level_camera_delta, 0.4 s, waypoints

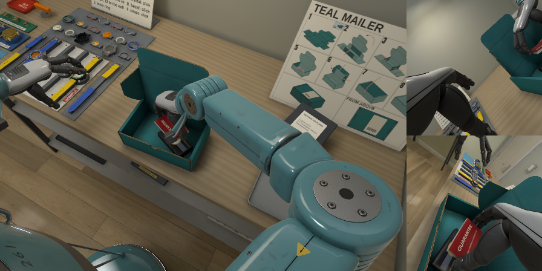R -63 546 363, 0 100 0, -65 -1 76, 78, tips 15 0 125, 21 93 125, 4 93 125. L -331 500 440, 34 87 37, -58 50 -64, 96, tips 15 12 123, 22 -104 125, 4 -106 125. Base. Camera 652, 3 86 52, 100 -4 0

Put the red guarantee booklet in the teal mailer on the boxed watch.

R500501506501499500487t500504500i500498500m500499500 L500500500500500500500t500500500i500498500m500500500 B499500500
